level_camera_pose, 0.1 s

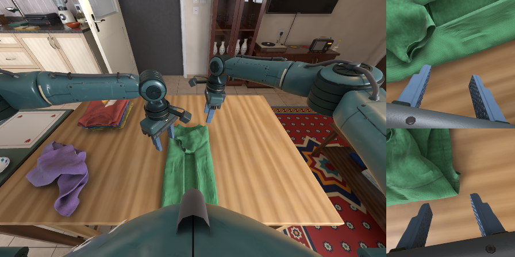R 63 389 469, -14 99 -3, -6 2 100, 54. L -97 379 317, 1 100 0, -54 0 -84, 54. Base. Head 0 45. Camera 1280, 0 71 71, 100 0 0
R516597367486599497494502600054 L476595329501600500446500416054 B500500500 E500500

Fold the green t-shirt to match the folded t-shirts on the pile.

R515598368486599497495503600054 L475595337502600499457500410054
